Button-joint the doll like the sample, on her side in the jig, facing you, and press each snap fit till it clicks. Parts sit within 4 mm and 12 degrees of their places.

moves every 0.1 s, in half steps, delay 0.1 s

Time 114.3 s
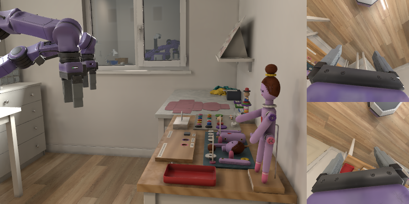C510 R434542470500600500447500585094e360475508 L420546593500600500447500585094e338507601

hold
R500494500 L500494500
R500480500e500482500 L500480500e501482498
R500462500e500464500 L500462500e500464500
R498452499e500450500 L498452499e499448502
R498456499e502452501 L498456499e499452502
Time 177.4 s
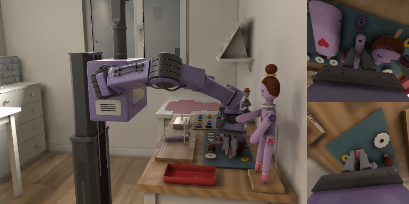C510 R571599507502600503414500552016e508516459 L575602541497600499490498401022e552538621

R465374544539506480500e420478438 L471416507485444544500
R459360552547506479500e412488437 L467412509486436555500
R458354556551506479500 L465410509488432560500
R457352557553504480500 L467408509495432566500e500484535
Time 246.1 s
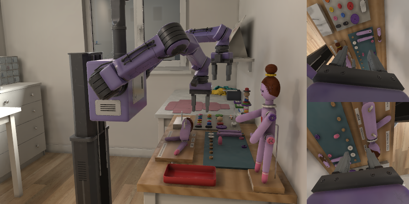C510 R554573569500600500405500530050e516492496 L581539594500600500578500437062e530489661

R555604514499510497500e535566540 L500500500
R540614509499506497500
R525600507501504498500
R514572504501502498500
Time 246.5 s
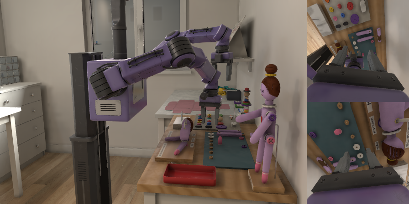C510 R564590571500600499406500535050e522503504 L581540595500600500578500437062e530489661

R505542502
hold
hold
hold
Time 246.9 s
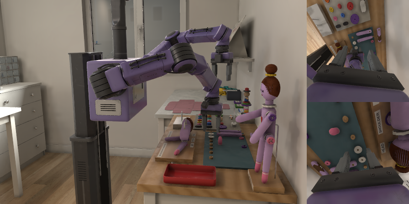C510 R565597572500600500407500536050e524509507 L581539595500600500578500437062e529489661

hold
R501508498500500500487
R500516500
R498528499
R498534499
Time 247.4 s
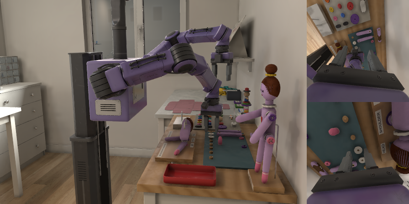C510 R565599572500600500407500536037e524509507 L581540595500600500578500437062e530489661

R500532500
R500522500
hold
hold
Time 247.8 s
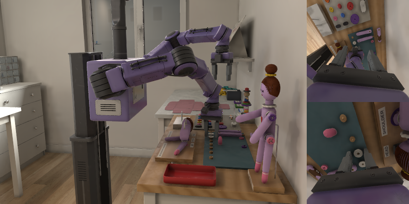C510 R565604572500600500407500536037e525512508 L581540595500600500578500437062e529489661

hold
hold
R500500500500500500463
hold
hold
